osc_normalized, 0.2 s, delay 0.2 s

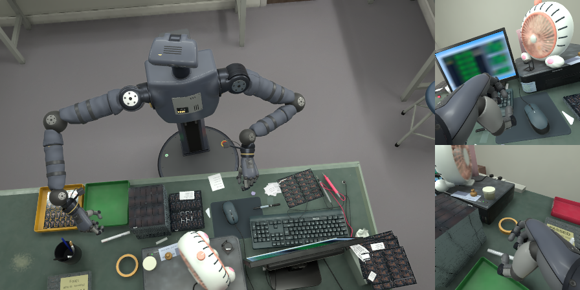R 489 -461 908, -5 53 -85, 100 10 1, 17, tips 17 25 107, 17 70 108, 6 43 74, -10 41 66, -21 39 59. L 463 158 927, 40 -35 -85, -92 -14 -37, 9, tips 18 -30 107, 18 -64 108, 7 -44 74, -10 -40 66, -21 -39 59. Base. Camera 1017 -13 2531, -43 6 -90, 20 98 -3

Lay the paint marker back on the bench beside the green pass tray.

done
